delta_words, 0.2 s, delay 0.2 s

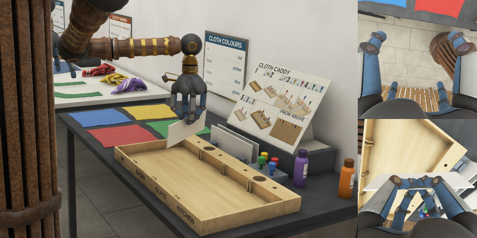R 53 523 1736, 0 100 0, 97 0 22, 5, tips 0 -13 176, 12 -2 176, 0 12 176, -12 0 176. L -531 412 1982, 0 100 0, 99 0 -14, 195, tips 0 110 179, 110 0 179, 0 -110 179, -110 0 179. Base. Camera 1521, 1 29 96, 100 -3 0

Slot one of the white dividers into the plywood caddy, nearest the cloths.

R left 30 down 3 near 17 cw 13 close 5t499518487i480516486m504479486r521486485 L right 0 B500500500
